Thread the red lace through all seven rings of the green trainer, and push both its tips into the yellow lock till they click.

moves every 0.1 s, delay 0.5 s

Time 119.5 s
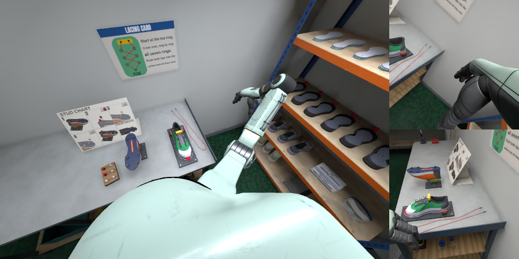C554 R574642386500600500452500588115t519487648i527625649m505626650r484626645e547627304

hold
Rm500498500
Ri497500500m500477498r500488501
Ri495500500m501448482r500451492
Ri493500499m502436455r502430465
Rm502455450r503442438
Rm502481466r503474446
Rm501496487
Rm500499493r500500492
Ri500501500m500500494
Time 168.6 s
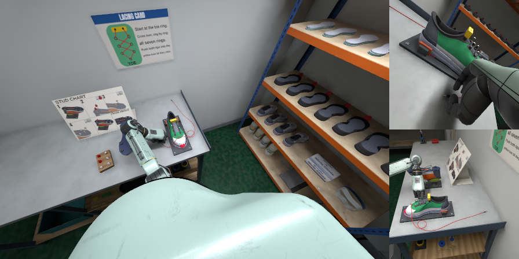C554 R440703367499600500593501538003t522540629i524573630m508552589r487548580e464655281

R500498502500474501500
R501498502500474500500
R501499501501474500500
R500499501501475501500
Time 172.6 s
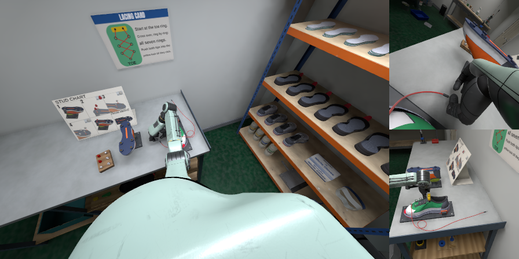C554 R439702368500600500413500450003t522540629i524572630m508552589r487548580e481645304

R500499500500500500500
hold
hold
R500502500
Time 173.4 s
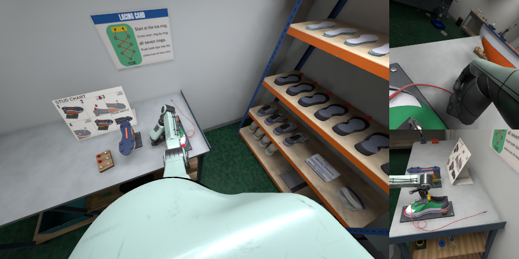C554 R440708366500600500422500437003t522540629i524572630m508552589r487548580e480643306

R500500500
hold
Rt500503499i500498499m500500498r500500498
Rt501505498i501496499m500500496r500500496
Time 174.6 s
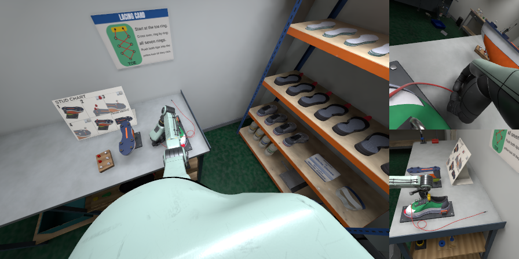C554 R440710366500600500422500437000t523545627i525569629m508552584r487548575e480643306

hold
Rt500504500i501495500
Rt500503500i500495500
Rt501499500i500500501
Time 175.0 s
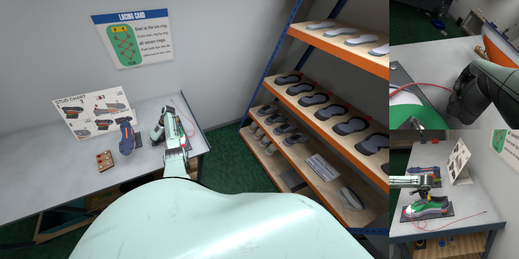C554 R440710366500600500422500437001t523541629i524571630m508552589r487548579e480643306

Rt501503497i501497498m500500499r500500499
Rt501504497m500500497r500501497
Ri500496498
Rt500504499m500500497r500500498
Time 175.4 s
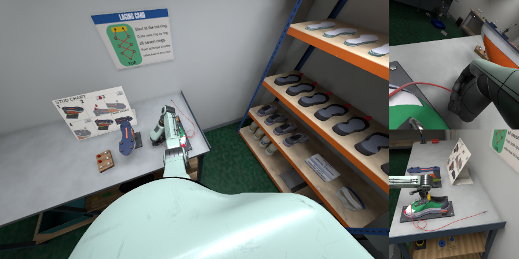C554 R440709366500600500422500437000t522547629i525566631m508552589r487548580e480643306

Rt500505498i500495498r500500498
Rt501506498i501495498m500500498
Ri501494497
hold
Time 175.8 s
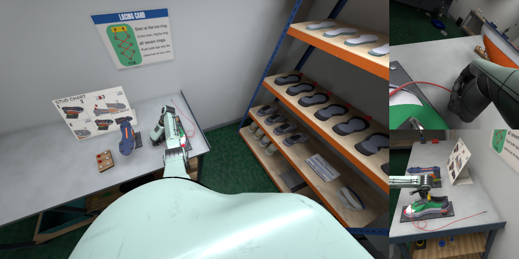C554 R440710366500600500422500437000t522547628i525566630m508552587r487549577e480643306

Rt501507497i502493497m500500499r500500499
hold
Rt501508496i501492496m500500499r500500499
R500502500
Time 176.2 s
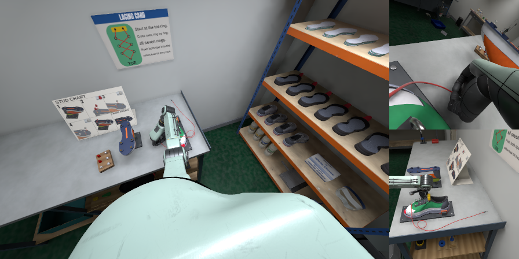C554 R440710366500600500422500437000t522547628i525566630m508553584r487549575e480643306

Rt501509495i501491495m500500499r500501499
R500501500
R500493500t501510494i502490494m500500498r500500499
R500483500
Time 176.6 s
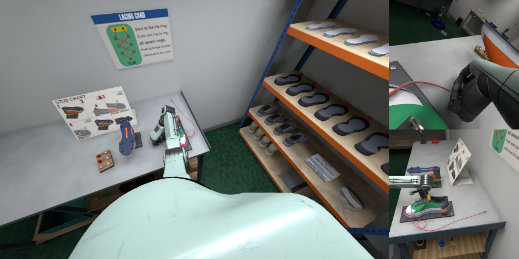C554 R440709366500600500422500437000t522547628i526566631m508553584r487549574e480642306

R500477500t501511494i502489493r500500499
R500479499
R500487500t502512493i503487492m500500499r500501499
hold
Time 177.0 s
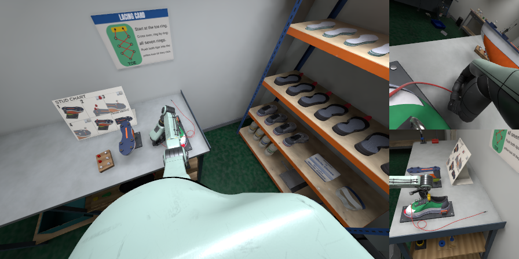C554 R440708366500600500422500437000t522547628i525566631m508553582r487550573e480643306

Rt502513493r500500499
hold
Rt502515492i503485491m500501499r500500499
hold
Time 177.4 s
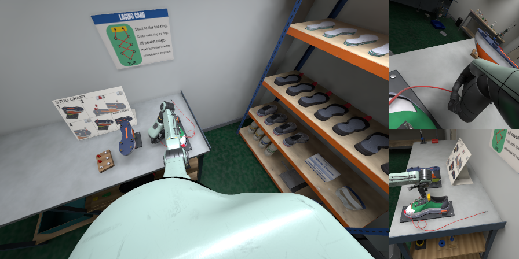C554 R440700366500600500422500437000t522547628i525566631m508553581r487550572e480643306

Rt502516490i503484490m500500498r500501499
hold
Rt503517490i503483489m500500499r500500499
hold
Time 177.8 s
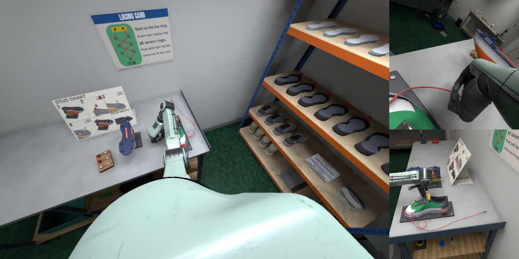C554 R440700366500600500422500437000t522548628i525566631m508553580r487550571e480643306

Rt503518489i503482488m500501499r500500499
hold
Rt504519488i504481487r500501499
hold
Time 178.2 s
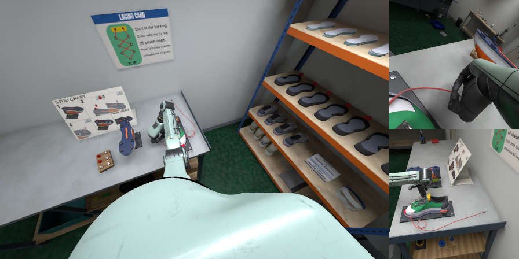C554 R440700366500600500422500437000t522548628i525566631m508553578r487551570e480643306

Rt504520487i504480486m500500499r500500499
hold
hold
hold
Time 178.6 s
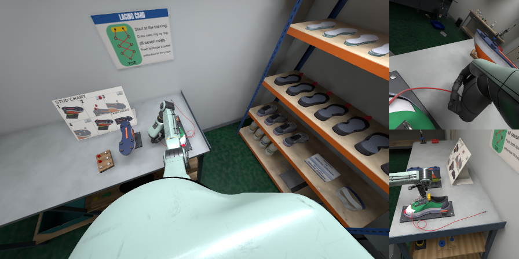C554 R440700366500600500422500437000t522548629i526566631m508554577r487551569e480643306

R501494497500505502500
R503487495499511503500
R505480492497516505500
R507475489496520507500
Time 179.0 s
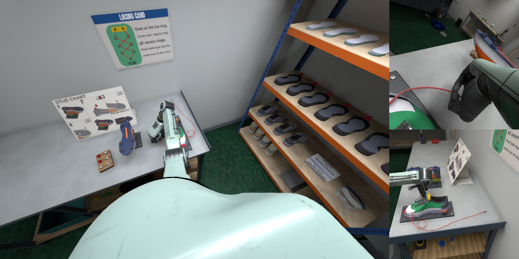C554 R440700366500600500422500437000t522548628i525566631m508554577r487551568e480643306

R511475488494523507500
R515477488493524507500
R520481488493525508500
R524485487494526508500
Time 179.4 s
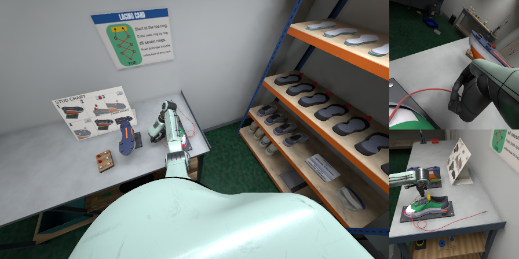C554 R441695364495600498414495450000t522548628i525566631m508554577r487551568e483648301

R526488487494526508500
R526489488494525508500
R525491492494525508500
R524494497494526508500
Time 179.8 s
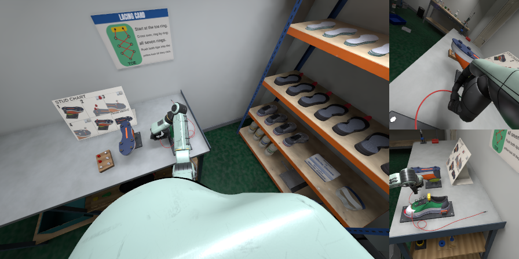C554 R447684358483598494403483485000t522548628i525566631m508554576r487551568e492656289

R522499508494526508500
R520504519494526507500
R518507524495524506500
R515508523496522506500
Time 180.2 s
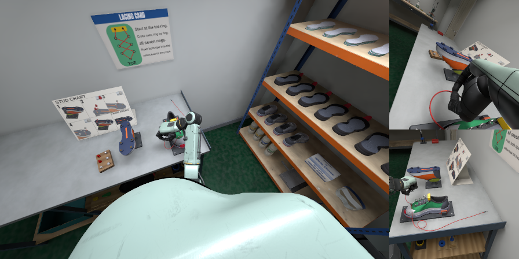C554 R457679354469595495407471524000t522548628i525566631m508554576r487551568e498663274

R513508519497518505500
R510509515498512503500
R508511510499507501500
R506510507
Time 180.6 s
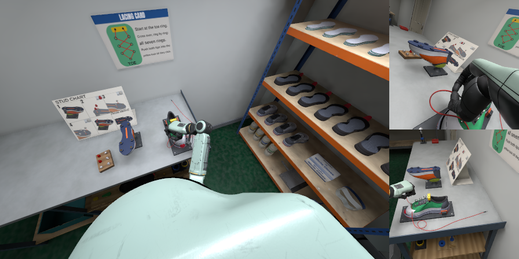C554 R466680360458591501427466560000t522548628i525566631m508554576r487551568e500666265

R503506503
R501502501
hold
hold
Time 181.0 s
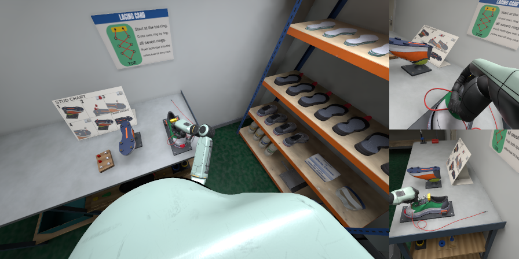C554 R470683367454588506442465574000t522548628i525566631m508554576r487551568e500666264

hold
hold
R501500501500498501500
R502501502500496502500
